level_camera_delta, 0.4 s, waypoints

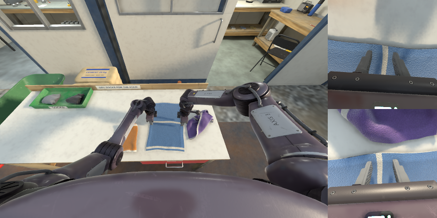R 137 733 401, 0 100 0, -5 0 -100, 44. L -93 735 412, 0 100 0, 4 0 100, 44. Base. Head 0 54. Camera 1594, 0 82 58, 100 0 0

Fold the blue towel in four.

R499518499500500500500 L499517500500500500500
